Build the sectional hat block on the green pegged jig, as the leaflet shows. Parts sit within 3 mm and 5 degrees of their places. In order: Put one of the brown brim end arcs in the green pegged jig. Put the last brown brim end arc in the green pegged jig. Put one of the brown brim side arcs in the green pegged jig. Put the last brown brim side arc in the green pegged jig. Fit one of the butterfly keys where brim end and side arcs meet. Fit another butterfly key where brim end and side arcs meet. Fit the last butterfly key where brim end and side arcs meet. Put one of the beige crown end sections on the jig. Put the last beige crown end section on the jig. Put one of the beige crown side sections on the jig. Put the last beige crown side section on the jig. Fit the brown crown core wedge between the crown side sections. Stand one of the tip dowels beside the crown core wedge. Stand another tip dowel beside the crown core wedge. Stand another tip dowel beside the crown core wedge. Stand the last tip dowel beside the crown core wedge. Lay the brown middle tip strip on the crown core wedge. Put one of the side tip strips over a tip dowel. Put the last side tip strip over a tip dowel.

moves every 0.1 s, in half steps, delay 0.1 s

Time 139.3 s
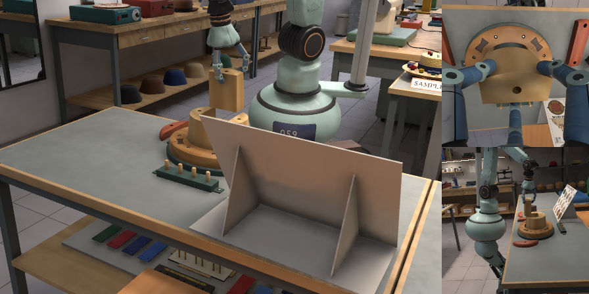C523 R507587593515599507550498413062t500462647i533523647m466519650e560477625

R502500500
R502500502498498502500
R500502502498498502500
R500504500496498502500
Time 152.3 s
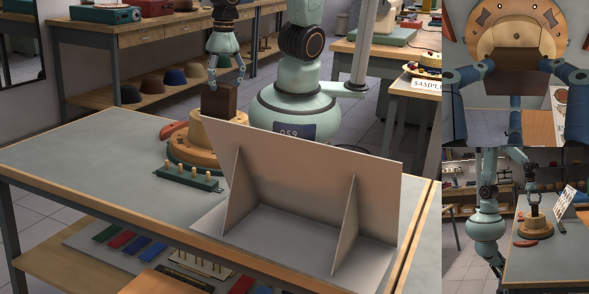C523 R502592583497600498551500414066t500459646i536523646m465520649e560477624

hold
hold
hold
R500514502
R500532500
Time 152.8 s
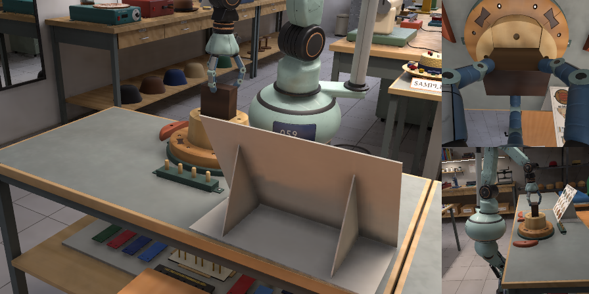C523 R502593583497600498551500414066t500459646i536523646m465520649e559477623

R500546500
R500552500
R500550500
R500542500
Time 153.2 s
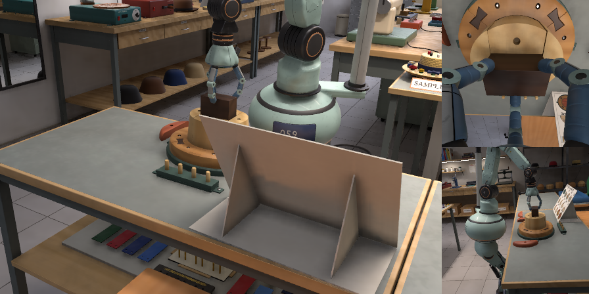C523 R502603584497600499551500414066t500459646i536523646m465520649e553479618

R500534500
R502526500
R502518500
R500510500
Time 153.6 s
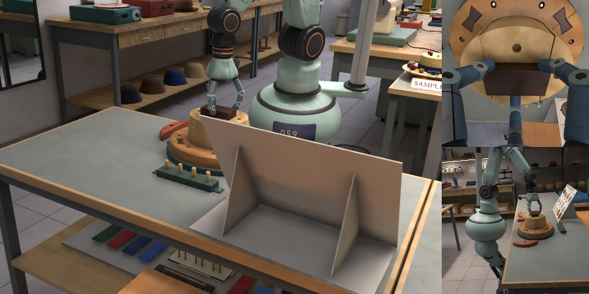C523 R502610583497600499551500414066t500459646i536523646m465520649e549481615

R500504500
hold
Rt500496501i502498501
Rt500494501i503497501
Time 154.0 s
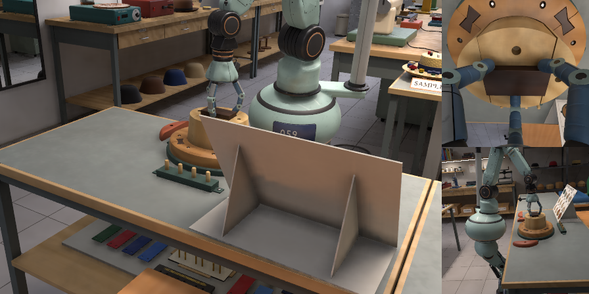C523 R502611583497600498551500414067t500459646i536523646m465520649e549481614

Rt500496501m510494498
Rt500502500i499501500m502499500
Rt500504499i498503499m497502500
R500502502500500500500t500501499i500504500m495503500
